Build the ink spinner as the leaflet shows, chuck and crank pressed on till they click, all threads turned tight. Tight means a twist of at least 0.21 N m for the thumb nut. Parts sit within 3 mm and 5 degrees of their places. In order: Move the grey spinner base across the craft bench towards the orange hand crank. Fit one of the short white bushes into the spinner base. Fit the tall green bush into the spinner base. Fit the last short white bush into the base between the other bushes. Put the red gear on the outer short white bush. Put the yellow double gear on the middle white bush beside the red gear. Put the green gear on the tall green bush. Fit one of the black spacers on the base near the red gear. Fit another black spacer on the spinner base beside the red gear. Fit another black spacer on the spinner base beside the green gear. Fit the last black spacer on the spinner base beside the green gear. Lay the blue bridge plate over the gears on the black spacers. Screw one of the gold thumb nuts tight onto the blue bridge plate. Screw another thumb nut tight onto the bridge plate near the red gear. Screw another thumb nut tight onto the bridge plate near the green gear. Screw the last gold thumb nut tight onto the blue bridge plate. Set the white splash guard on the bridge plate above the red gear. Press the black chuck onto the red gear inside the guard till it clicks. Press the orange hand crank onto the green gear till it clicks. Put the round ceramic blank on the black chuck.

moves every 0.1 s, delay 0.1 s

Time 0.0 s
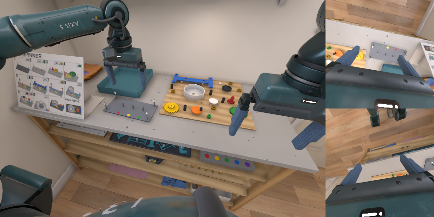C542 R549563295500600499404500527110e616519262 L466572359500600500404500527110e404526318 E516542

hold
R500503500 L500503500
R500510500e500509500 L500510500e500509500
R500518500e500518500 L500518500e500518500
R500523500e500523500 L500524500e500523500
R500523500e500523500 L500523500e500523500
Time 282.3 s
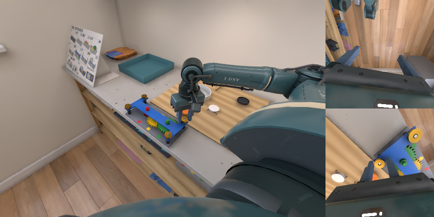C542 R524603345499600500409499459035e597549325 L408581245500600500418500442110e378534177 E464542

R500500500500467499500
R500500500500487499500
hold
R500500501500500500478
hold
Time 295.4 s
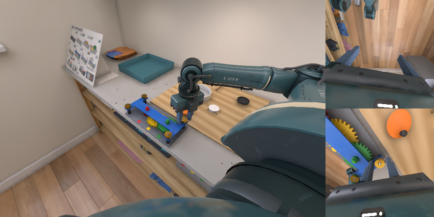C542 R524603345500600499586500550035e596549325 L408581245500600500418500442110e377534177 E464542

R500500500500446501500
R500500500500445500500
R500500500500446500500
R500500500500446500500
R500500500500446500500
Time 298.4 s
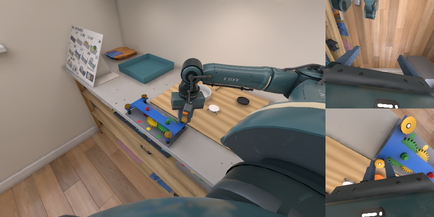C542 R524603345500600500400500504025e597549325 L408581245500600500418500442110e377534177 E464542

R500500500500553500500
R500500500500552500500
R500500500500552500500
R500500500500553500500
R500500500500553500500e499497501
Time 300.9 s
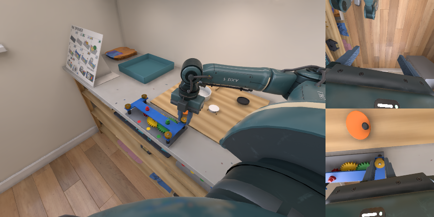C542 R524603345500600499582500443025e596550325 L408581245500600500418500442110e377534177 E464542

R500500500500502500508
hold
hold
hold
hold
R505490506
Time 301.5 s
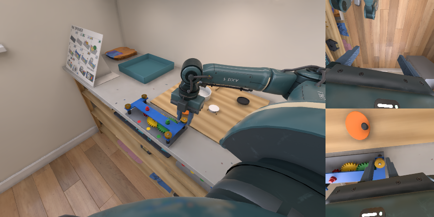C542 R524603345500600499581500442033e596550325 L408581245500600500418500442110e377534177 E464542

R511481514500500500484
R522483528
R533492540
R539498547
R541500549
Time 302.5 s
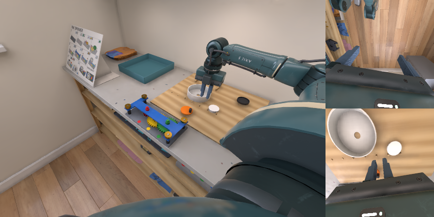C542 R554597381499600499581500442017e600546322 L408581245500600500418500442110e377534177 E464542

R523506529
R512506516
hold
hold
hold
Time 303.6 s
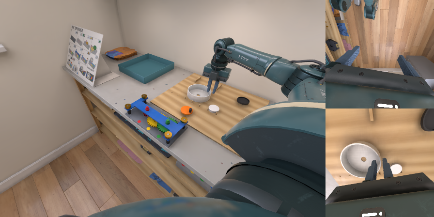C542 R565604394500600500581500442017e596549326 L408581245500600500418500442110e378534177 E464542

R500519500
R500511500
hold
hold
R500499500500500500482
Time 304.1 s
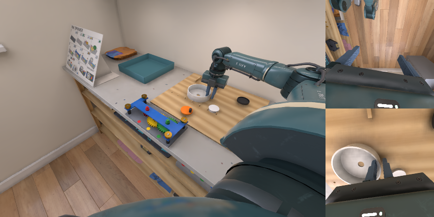C542 R565610394500600500581501442017e596550325 L408581245500600500418500442110e377534177 E464542

hold
hold
hold
hold
hold
R499485500
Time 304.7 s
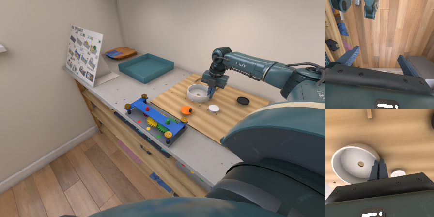C542 R565609394500600500581500442002e596550325 L408581245500600500418500442110e377534177 E464542

R495469497500501500500
R482458490500504500500
R468459481500506500500
R456470473500509500500
R448484468499511500500
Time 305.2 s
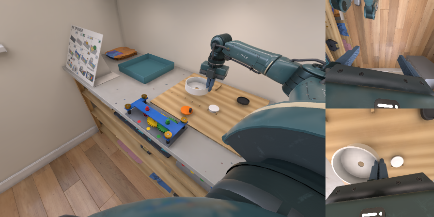C542 R558595390500600501578500438002e596547326 L408581245500600500418500442110e377534177 E464542

R444494466499512500500
R443499466500512500500
R443500466500512501500e481507513
R443500465500511501500e474508516
R443500465499511501500e470509517
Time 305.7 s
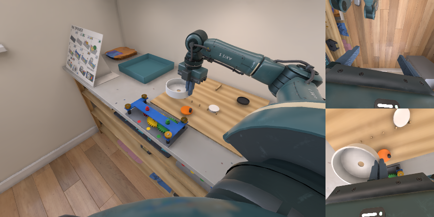C542 R529590373501600501564500423002e589550331 L408581245500600500418500442110e377534177 E464542

R443501466499512500500
R444500467500512500500
R446501467500512501500e460504515
R458507474500509501500e470502510
R472513482500506501500e477503506
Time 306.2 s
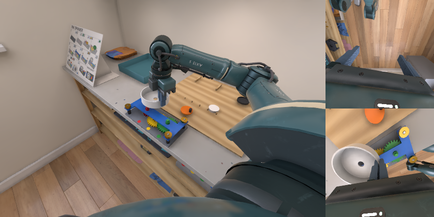C542 R500591355501600500547500412002e570555340 L408581245500600500418500442110e378533177 E464542

R486511491
R495504498500502500500
hold
R500500501500500500500
R500500500
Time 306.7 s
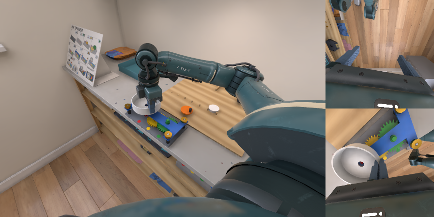C542 R489589345500600500542499409002e562551337 L407576239500600500419500441110e377529171 E464542

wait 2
R501501500
R501503500
R500504500
R500505500
R500506500
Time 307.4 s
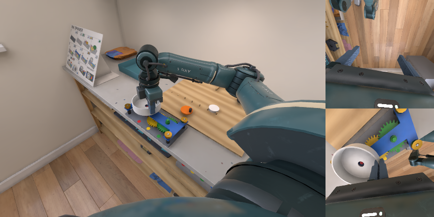C542 R490591345500600500543500409002e562551337 L407576239500600500419500441110e377529171 E464542

R500506500
R500505500
R500505500
R500506500
R500506500
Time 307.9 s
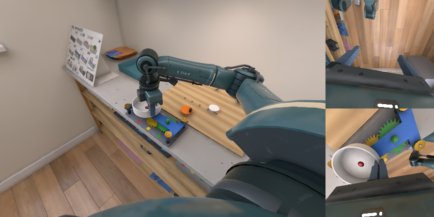C542 R490594345500600500543499410002e562552337 L407576239500600500419500441110e377529171 E464542

R500504500
hold
hold
R500500500500500500511
hold
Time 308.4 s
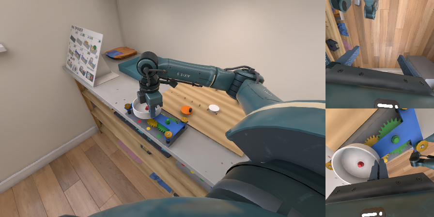C542 R490595345500600500543500409002e563553337 L407576239500600500419500441110e377529171 E464542

hold
hold
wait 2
R503487501
R509474505
R525472514
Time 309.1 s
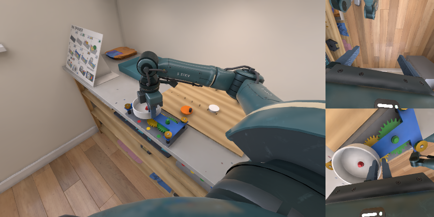C542 R490594345500600500543499410013e563552337 L407576239500600500419500441110e377529171 E464542

R541480522500500500540
R553489525500500500540
R558496522500500500540
R560500516500500499540
R561500512
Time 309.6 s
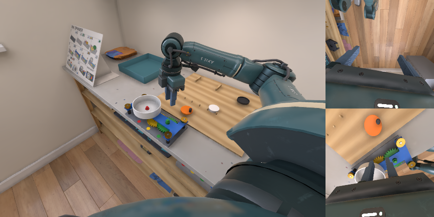C542 R511585355500600500543500410036e580546331 L407576239500600500419500441110e377529171 E464542

R562500509500500500500
R563500507
R563500506
R562500507
R562500511
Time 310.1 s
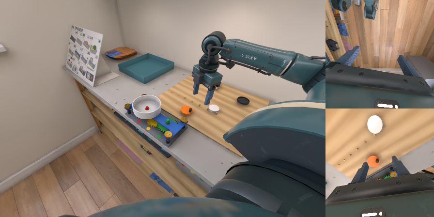C542 R544585360500600500543500410067e602537314 L407576239500600500419500441110e377529171 E464542

R561500514
R560500518
R559500521
R558500525e502500497
R556501527e498505505
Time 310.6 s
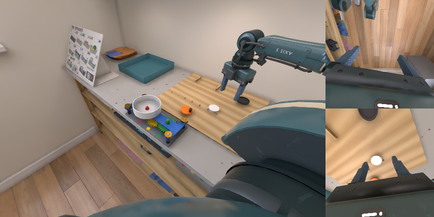C542 R575584368500600500542500409067e610529302 L407576239500600500419500441110e377529171 E464542

R553506528e495508510
R549513527
R535522520
R519527511
R506519504
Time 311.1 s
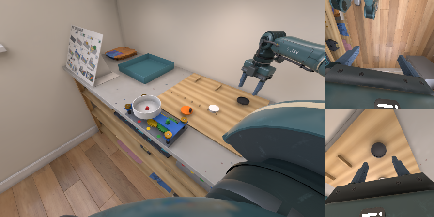C542 R605596385499600500541500409067e609538311 L408581245500600500418500442110e377534177 E464542

R501507501
hold
hold
hold
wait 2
R500509500
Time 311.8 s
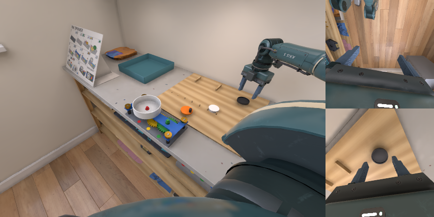C542 R606599386500600500541500409067e609538311 L408581245500600500418500442110e377534177 E464542

R500518500
R500524500
R500525500
R500520500
R500514500
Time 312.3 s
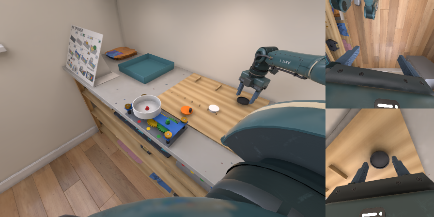C542 R606609386500600500541500409067e608539312 L408581245500600500418500442110e377534177 E464542

hold
R500502500
hold
R500500500500500500477
hold
hold
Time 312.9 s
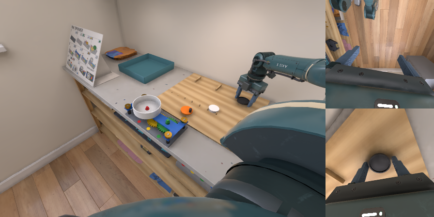C542 R606612386500600500541500409067e608540313 L408581245500600500418500442110e377534177 E464542

hold
hold
hold
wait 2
R499485500
R495469500
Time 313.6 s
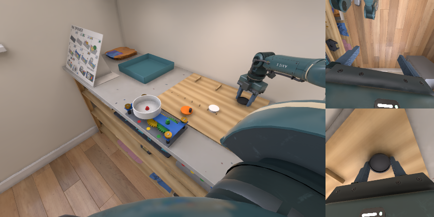C542 R606610386500600500541500409056e608539312 L408581245500600500418500442110e377534177 E464542

R483456497
R469455494
R453466491
R443480489
R437492488
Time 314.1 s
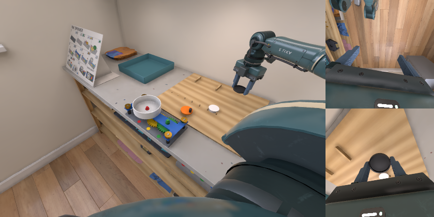C542 R587591383500600501541500409056e609537311 L408581245500600500418500442110e377534177 E464542

R436498487
R435501487
R435501488
R435500488
R435500488
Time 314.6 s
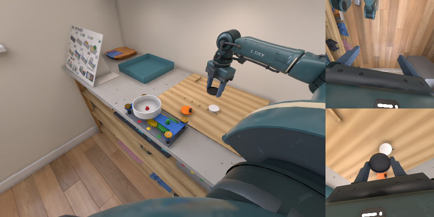C542 R557591377500600500541500409056e604542317 L408581245500600500418500442110e377534177 E464542

R436500488e471513527
R436500488
R435500487
R435501487
R436500488
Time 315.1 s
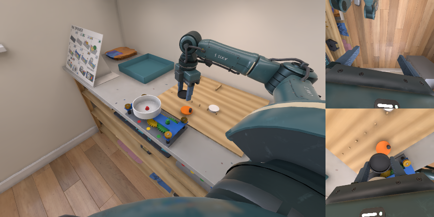C542 R523591371500600500541500409056e588549332 L408581245500600500418500442110e377534177 E464542

R436500488
R436501488
R440503488
R454512491
R472519495
